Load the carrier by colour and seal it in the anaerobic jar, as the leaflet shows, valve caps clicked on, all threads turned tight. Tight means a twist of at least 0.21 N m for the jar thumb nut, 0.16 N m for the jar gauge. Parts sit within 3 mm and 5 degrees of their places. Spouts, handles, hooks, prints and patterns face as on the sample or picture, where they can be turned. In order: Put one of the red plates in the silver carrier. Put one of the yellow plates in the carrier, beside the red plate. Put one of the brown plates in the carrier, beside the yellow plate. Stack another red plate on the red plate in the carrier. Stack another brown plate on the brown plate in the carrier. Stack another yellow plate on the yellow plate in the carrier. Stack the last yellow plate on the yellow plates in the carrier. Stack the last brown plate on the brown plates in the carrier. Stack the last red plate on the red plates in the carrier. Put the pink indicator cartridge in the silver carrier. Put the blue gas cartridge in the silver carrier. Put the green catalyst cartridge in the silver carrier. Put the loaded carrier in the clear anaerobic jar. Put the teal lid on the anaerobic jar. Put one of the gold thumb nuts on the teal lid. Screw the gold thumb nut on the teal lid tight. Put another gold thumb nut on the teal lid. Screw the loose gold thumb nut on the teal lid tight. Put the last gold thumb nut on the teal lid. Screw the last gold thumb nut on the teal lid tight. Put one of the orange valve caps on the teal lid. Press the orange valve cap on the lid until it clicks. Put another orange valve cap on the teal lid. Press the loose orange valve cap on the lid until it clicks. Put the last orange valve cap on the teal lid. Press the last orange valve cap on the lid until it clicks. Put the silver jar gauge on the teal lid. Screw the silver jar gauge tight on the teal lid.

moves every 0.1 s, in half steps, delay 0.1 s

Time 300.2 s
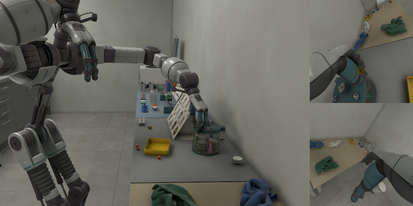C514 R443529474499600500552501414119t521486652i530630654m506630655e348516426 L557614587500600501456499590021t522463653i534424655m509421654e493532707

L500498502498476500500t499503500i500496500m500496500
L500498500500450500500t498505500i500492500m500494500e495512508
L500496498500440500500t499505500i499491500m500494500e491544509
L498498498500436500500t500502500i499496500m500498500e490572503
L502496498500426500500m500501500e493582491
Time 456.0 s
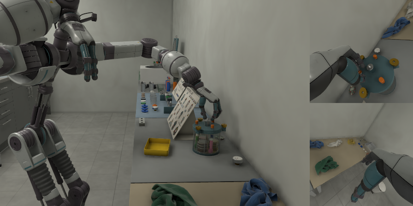C514 R443529474499600500552501414119t521486652i530630654m506630655e348516426 L576608612503600499411503546024t521464653i534420654m508421652e488519714

L498532502m501498503
L496536502
Lm501496505
Lm501494505
Lm501494506
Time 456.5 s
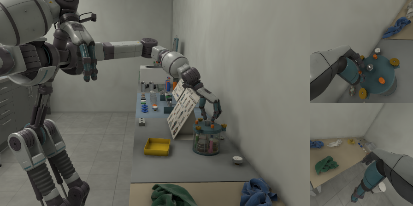C514 R442529474499600501552501414119t521486652i530630654m506630655e348516426 L576609612505600499411504546023t521464653i534420654m509423651e488519714

Lm501493507
Lm501492507
L494538504m501491507
L496542504m501490507
L496544504m502489507
L496546504m502488508
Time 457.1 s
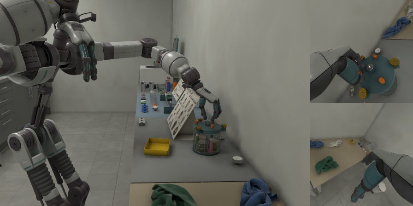C514 R442529474499600501552501414119t521486652i530630654m506630655e348516426 L576609612505600499411505546022t521464653i534420654m509424652e488519714

Lm502487508
L494546504m502486508
L494546504m502485508
Lm502484508
L494544504m502483509
L494532504
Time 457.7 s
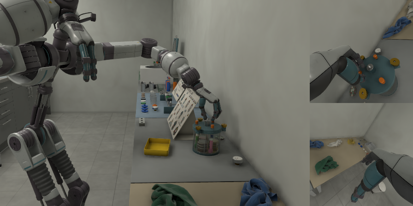C514 R442529474499600501552501414119t521486652i530630654m506630655e348516426 L576609612506600499411505546023t521464653i534420654m509423653e488520714

L496514502m502482509
L502488498499498508500m501482508e502486496
L507462487499492508500t500501500i500499501m501483506e505472488
L520448470498482506500t500502499i500498500m501486502
L524450456498470502500t500499500i499500500m499509496
